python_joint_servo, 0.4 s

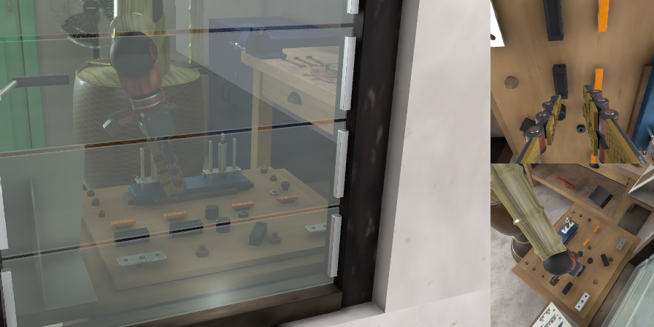R joints 19 35 23 80 21 48 -121, 650 -136 108, 2 28 -96, -100 7 0, 31. Torso joints 259. Base. Camera 1772 -566 596, -83 43 -34, 45 89 2
arm.servo_j([0.337, 0.603, 0.408, 1.400, 0.374, 0.838, -2.108])
arm.gripper.move(0.031)
torso.move(0.259)
base.move(0.000, 0.000, 0.000)

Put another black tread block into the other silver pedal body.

arm.servo_j([0.395, 0.739, 0.397, 1.276, 0.520, 0.944, -2.255])
